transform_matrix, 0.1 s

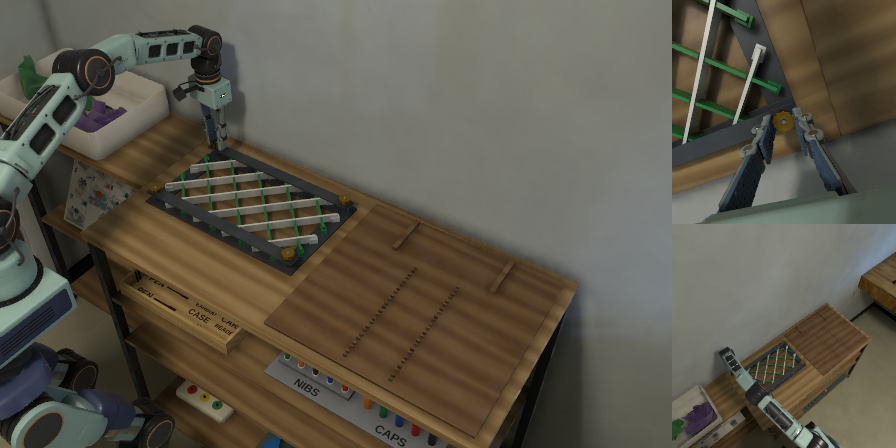R 709 72 55, 0 0 -100, 12 99 0, 28. Base. Camera -381 -1044 1147, 61 41 -67, 56 -83 0
matrix: -0.993 0.120 0.000 0.709 0.120 0.993 0.002 0.072 0.000 0.002 -1.000 0.055; gripper: 0.028
base: 0.000 0.000 0.000

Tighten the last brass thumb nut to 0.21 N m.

matrix: -0.833 0.554 0.002 0.707 0.554 0.833 0.000 0.074 -0.002 0.002 -1.000 0.056; gripper: 0.000
